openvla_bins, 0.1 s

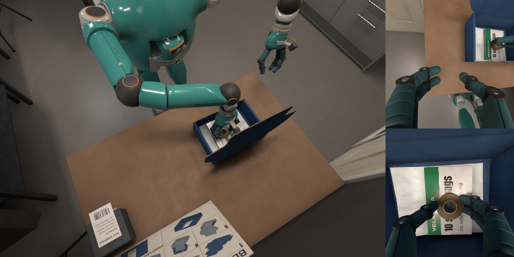R 133 14 830, 7 53 84, -89 42 -19, 40, tips 0 -30 145, 12 26 146, -12 29 147. L 306 -242 802, -3 71 70, -90 29 -33, 35, tips 0 27 146, 12 -26 147, -12 -25 147. Base. Camera 808, 1 -40 -92

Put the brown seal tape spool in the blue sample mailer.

128 128 128 128 128 128 51 128 128 128 128 128 128 128 128 128 128 128 128 128 128 128 72 128 128 128 128 128 128 128 128 128 128 128 128
